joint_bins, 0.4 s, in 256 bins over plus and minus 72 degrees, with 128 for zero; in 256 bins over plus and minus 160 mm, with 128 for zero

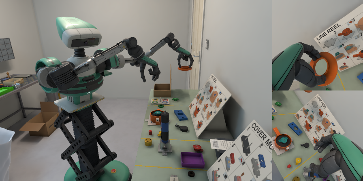R joints 106 18 -74 88 89 -73 14, 488 102 343, 0 0 -100, 52 86 0, 38, tips 15 20 124, 24 73 126, 6 74 125, -10 40 66, -21 39 60. L joints 51 78 -13 97 57 -93 37, 491 533 329, 1 2 -100, -82 -58 -2, 49, tips 15 -14 124, 24 -79 126, 6 -79 125, -10 -43 56, -22 -41 51. Torso joints 240. Base. Camera 1037 -684 621, -60 73 -33, 78 62 -5

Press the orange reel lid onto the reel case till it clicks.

128 128 128 128 128 128 128 102 128 128 128 128 128 128 128 128 128 128 128 128 128 128 128 126 127 130 153 135 120 141 92 128 128 128 128 128 128 128 128 128 128 128 128 128 128 128 128 128 128 128
